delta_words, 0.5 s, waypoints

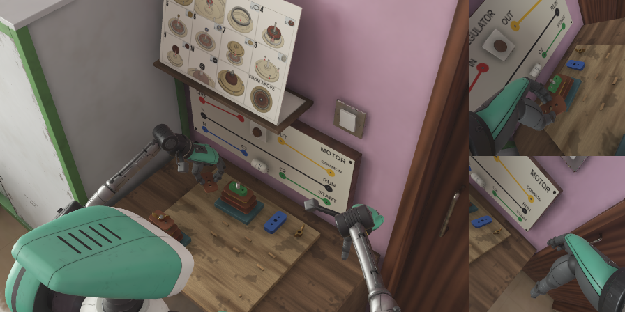R 250 1112 789, 0 100 0, 48 0 88, 96, tips 15 -12 123, 21 106 124, 4 106 125, -13 107 122, -28 104 102. L -116 1229 1091, 0 100 0, -94 0 -33, 25, tips 16 -27 124, 23 -66 124, 7 -68 125, -10 -43 56, -22 -42 51. Base. Camera 1385, -2 72 69, 100 3 0

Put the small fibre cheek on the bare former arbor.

R right 0 L right 55 up 15 away 2 ccw 21 close 15t501497499i500500500m500503499r501501500l500500500 B500500500
